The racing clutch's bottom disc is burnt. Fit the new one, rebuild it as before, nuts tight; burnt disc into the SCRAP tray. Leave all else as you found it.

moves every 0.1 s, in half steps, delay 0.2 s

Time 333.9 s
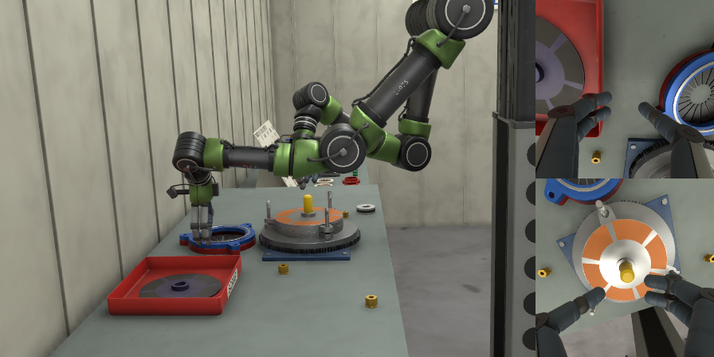C512 R520589653502600504539496592047t500468629i512531631m488531630e596577690 L454609620500600504514496599037t500528645i512474646m488474647e538555593

Rt500498502i500501502m500501502
Rt500489510i500510509m500510510
Rt500473516i500526516m500526516
Rt500465514i500532514m500532514
Rt500471507i500527507m500527507
Rt500484501
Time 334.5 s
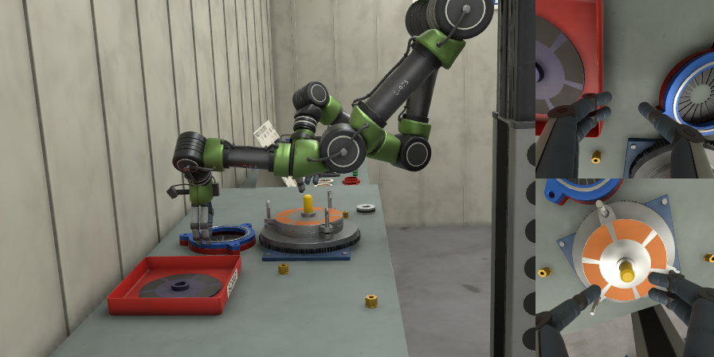C512 R520589653502600504539496592070t500456639i512543641m488543641e596577690 L454609620500600504514496599037t500528645i512474646m488474647e538555593

Rt500493499i500509499m500509499
Rm500505499
hold
R492498507t500508500i500491500m500492500
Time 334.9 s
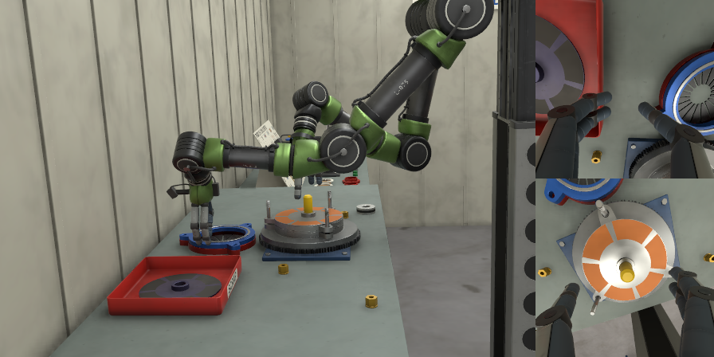C512 R520589653502600504539496592126t500427646i512571647m488571647e596577690 L454609620500600504514496599037t500528645i512474646m488474647e538555593

R475498516500498500500t500511500i500488500m500488500
R458498525500496500500t500511500i500489500m500489500
R446500530500494502500t500510499i500490499m500490499
R442500533500494502500t500510499i500489499m500489499
